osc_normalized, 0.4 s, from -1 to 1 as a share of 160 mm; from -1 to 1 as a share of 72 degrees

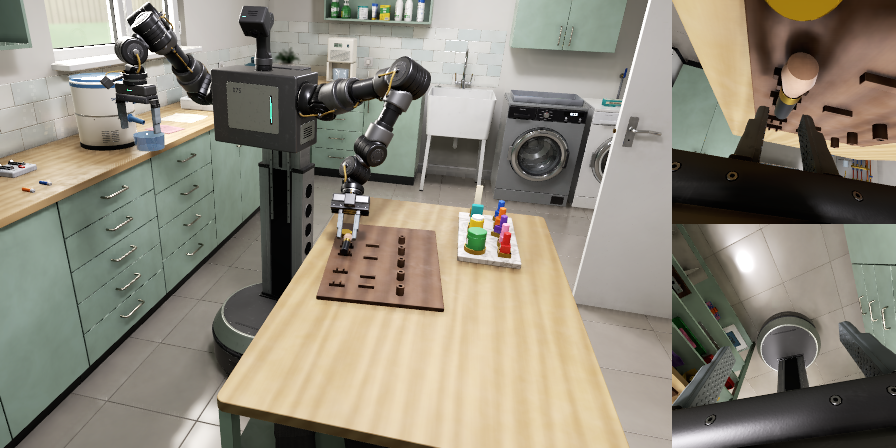R 585 -93 323, 0 0 -100, 0 -100 0, 110. L 465 516 60, 68 19 -71, -27 96 0, 32. Base. Camera 1685 992 665, -85 -35 -40, -40 92 3

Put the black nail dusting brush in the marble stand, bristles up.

[0.000, 0.000, 0.000, 0.000, 0.000, 0.000, -1.00, 0.001, 0.001, -0.114, -0.001, 0.001, 0.000, 0.41, 0.000, 0.000, 0.000]
